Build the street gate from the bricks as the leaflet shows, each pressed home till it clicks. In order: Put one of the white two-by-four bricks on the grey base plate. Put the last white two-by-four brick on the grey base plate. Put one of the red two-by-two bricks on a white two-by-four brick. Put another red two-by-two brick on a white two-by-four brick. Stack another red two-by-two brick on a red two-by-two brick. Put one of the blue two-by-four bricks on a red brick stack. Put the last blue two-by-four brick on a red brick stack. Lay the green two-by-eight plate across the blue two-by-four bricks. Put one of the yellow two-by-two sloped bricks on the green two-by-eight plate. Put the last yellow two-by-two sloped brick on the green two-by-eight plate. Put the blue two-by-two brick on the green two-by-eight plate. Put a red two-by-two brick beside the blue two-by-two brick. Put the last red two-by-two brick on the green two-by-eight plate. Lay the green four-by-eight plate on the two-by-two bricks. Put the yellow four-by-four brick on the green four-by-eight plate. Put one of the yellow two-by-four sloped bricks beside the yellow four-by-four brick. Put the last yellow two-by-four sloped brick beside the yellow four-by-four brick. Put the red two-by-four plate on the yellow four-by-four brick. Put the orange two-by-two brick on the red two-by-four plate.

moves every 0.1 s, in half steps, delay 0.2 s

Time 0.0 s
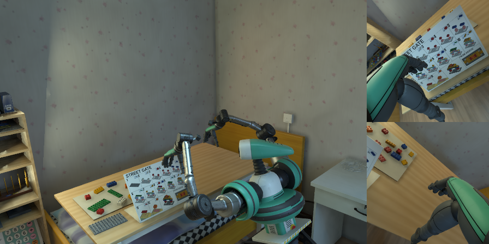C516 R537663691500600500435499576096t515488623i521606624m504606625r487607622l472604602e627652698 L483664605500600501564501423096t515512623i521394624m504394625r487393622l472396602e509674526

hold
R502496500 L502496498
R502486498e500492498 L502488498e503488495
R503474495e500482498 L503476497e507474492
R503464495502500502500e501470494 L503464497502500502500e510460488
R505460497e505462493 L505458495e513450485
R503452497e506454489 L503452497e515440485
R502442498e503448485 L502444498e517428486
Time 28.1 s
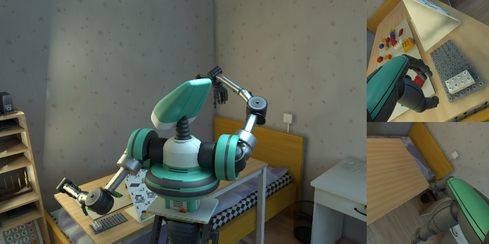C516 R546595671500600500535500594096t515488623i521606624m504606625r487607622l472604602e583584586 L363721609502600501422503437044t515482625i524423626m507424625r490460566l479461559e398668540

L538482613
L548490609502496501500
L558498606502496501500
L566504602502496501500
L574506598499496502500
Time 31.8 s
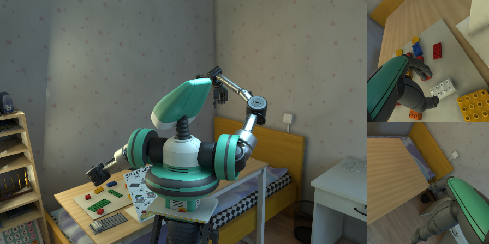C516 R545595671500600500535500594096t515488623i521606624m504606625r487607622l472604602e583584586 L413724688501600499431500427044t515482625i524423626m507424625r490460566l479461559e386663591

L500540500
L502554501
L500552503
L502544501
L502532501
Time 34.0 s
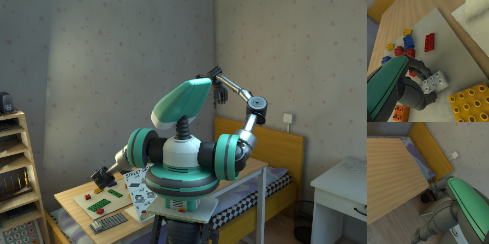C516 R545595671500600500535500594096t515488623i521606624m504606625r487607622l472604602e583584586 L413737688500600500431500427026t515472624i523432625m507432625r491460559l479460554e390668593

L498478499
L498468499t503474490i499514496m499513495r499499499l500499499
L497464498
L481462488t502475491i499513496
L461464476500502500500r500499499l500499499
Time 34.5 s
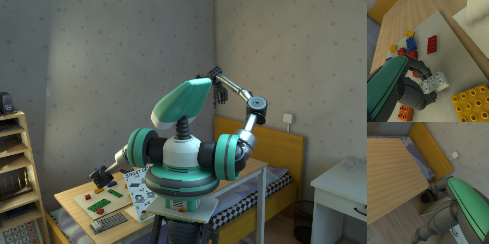C516 R545595671500600500535500594096t515488623i521606624m504606625r487607622l472604602e583584586 L413732688500600500431500427026t515472624i524432625m507432625r490459557l479459552e388666592

L434476458500504500500
L415490444500506500500r500499499
L403500432498506499500
L404502431498506499500
L418504419500506500500
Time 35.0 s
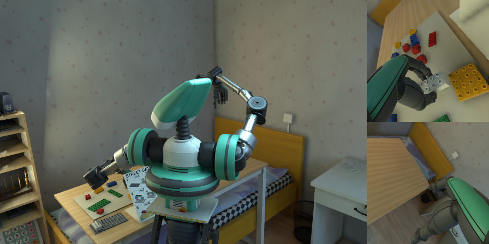C516 R545595671500600500535500594096t515488623i521606624m504606625r487607622l472604602e583584586 L397727677500600501429500430026t514473624i524432625m507432625r490458556l478458551e384663581

L438502406500506500500
L466502392500506500500e501494406
L489500384499506502500
L507502380499506502500
L518502383498506499500e544516395
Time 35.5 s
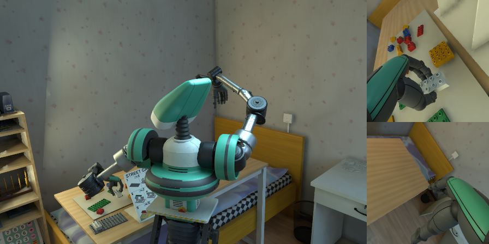C516 R545595671500600500535500594096t515488623i521606624m504606625r487607622l472604602e583584586 L385727653500600501425501433026t514473624i524432625m507432625r490458556l478458551e384662560

L525504386498506499500e567534400
L528504389498506499500t503474491r500499500e581538406
L531504396e578522416
L528506406498504499500e562502427
L524504425498504499500e543488442
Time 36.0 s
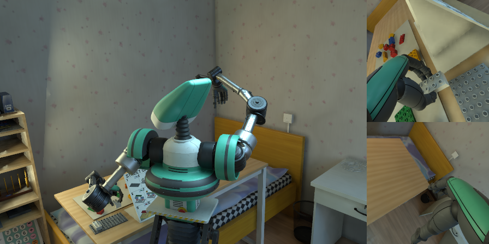C516 R545595671500600500535500594096t515488623i521606624m504606625r487607622l472604602e583584586 L392728625500600501422500437026t515473624i524432625m507432625r490457556l478458551e401667536

L516504445498504499500
L509500472
L503500490
hold
hold
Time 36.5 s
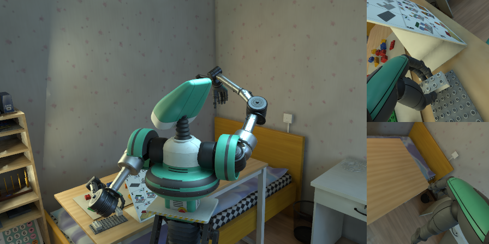C516 R546595671500600500535500594096t515488623i521606624m504606625r487607622l472604602e583584586 L396728613500600501421501439026t515473624i524432625m507432625r490457556l478458551e408665527

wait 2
L502516501498500499500
L502530504
L502536504497498498500
L503528502
R500500500 L502516501
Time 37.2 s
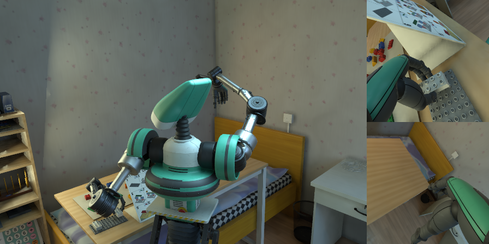C516 R546595671500600500535500594096t515488623i521606624m504606625r487607622l472604602e583584586 L396732613501600499421500439026t515473624i524432625m507432625r490457556l478458551e408667528

hold
L500500500
hold
hold
L500500497499500502500
L501502496
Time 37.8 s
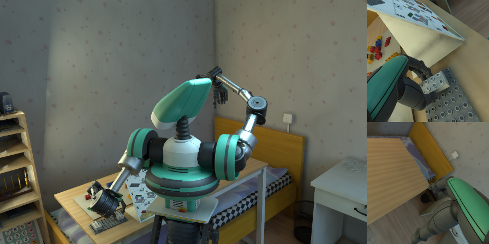C516 R545595671500600500535500594096t515488623i521606624m504606625r487607622l472604602e583584586 L396735613502600499422500438026t515473624i524432625m507432625r490457556l478458551e408668529

L500506497
L500506500
L500506503
L500506503
L500508503
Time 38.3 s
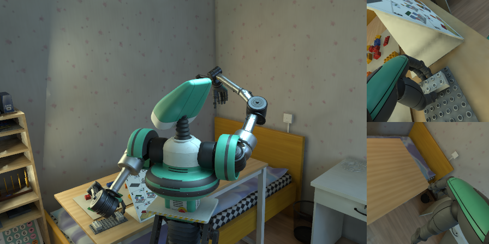C516 R545595671500600500535500594096t515488623i521606624m504606625r487607622l472604602e583584586 L396736613501600498422500438026t515473624i524432625m507432625r490457556l478458551e408668529

L500510500
L500512500
L500510500t504473490i498514496
hold
Lt504472490m499513495
Lt504471489
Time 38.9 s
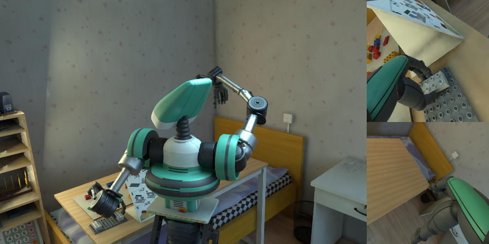C516 R546595671500600500535500594096t515488623i521606624m504606625r487607622l472604602e583584586 L396737613501600498422500438026t515473624i524432625m506432624r490457556l478458551e408668529

L500506500t502485496i499507498m500507498
L500502500t500501500i500501500m501500500
L500500500i500499500m500499500
Lt500501500i500498500m500498500
Lt500501500i500498500m500498500
Lt500502500i500497500m500497500
Lt500504500i500497500m500497500
Lt500504500r500501502l500501501
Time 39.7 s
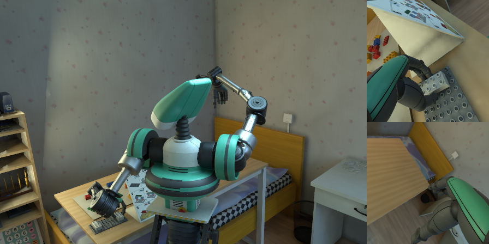C516 R545595671500600500535500594096t515488623i521606624m504606625r487607622l472604602e583584586 L396737613501600498422499438032t515476624i524429625m507429625r490457556l478458551e408668529

Ll500501504
L500496500r500502506l500501503
L500486500r500501504l501501505
L498472499i499499500l500500503
L498464499r500500502l500500503
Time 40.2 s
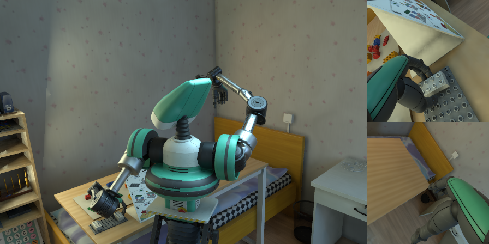C516 R545595671500600500535500594096t515488623i521606624m504606625r487607622l472604602e583584586 L396736613501600498422500438038t514480624i524427625m507427625r490459560l478460554e408668529

L497466498r500500502l500500502
L490480490r500500502
L479494482502502501500r500500502
L474504478504502501500r500500502l500500501
L477506480
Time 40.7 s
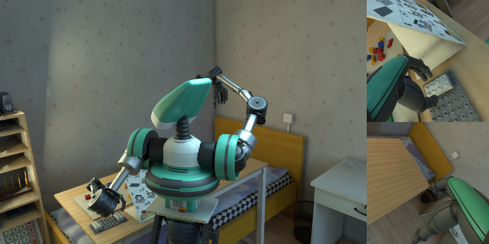C516 R546595671500600500535500594096t515488623i521606624m504606625r487607622l472604602e583584586 L395730612501600498422500438039t514480624i523426625m507427625r490459564l478460558e408665527

L488510489r500500501
L495518496l501501501
L499526502
L499528502
L496532499i501499501m499499502
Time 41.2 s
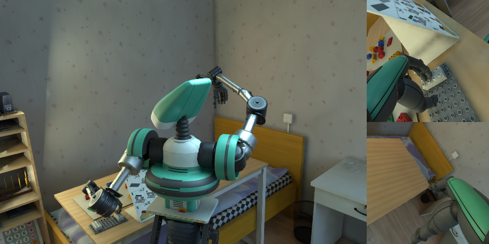C516 R546595671500600500535500594096t515488623i521606624m504606625r487607622l472604602e583584586 L391733609501600500421501439038t514480624i523427625m507427624r490459566l479461560e409665527

L494538498m499498502
L493540500498500503500i501497502m499497503
L491544498i501495502m499496503
L495502504497500500500i501494502m498494504
L495504504500500500500t501501500i501493502m498493504
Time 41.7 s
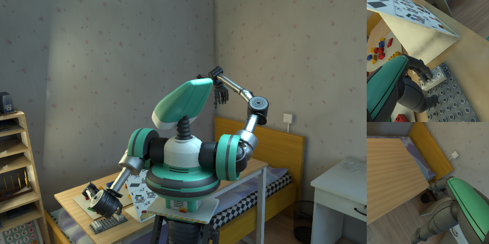C516 R547595670500600501535499594096t515488623i521606624m504606625r487607622l472604602e583584586 L392734609503600503421504439035t514480624i523430624m507430623r490459566l479461560e409667528

Li501494501m498494503
Li500497500m500498501
hold
L500504500
L500502500i500498500
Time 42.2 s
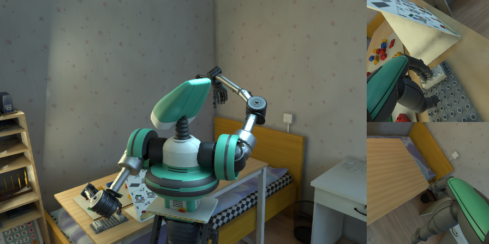C516 R546595671500600500535500594096t515488623i521606624m504606625r487607622l472604602e583584586 L391733610504600504421506439041t515481624i524425626m505424626r490459566l479461560e409667528

L500500500m501499501
L500500500497500500500i500499500
L500496500t500502500i500497500m501497500
L501490498i500498500
L495480506499492502500i500499500
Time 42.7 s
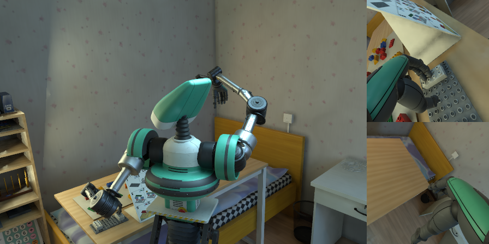C516 R545595671500600500535500594096t515488623i521606624m504606625r487607622l472604602e583584586 L391733610504600503421505439043t515481624i524424626m506424626r490459566l479461560e409666528

L484470518499480502500i500501500m500501499
L468470536499468502500
L456480549499462502500
L448492559499458502500i500501500m500501500
L446496562499458502500
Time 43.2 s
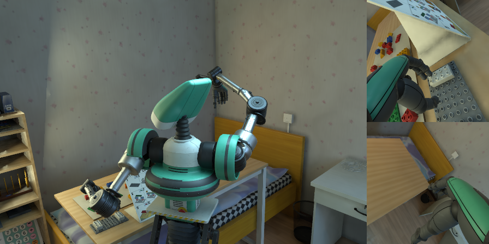C516 R546595671500600500535500594096t515488623i521606624m504606625r487607622l472604602e583584586 L387728614502600503431504428045t515483624i524423626m507423625r490459566l479461560e408667529

L446498562499458502500
L447498560499460502500
L447498560499460502500
L446496562499458502500
L448498563499458502500
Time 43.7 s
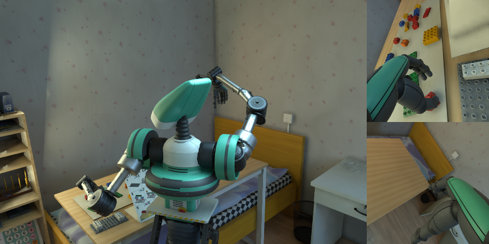C516 R545595671500600500535500594096t515488623i521606624m504606625r487607622l472604602e583584586 L373727629501600502460502408044t515483624i524424626m506424625r490459566l479461560e403671538

L446498562499458502500
L447498560498460503500
L447498560499458502500
L449498562499458502500
L446498562499458502500
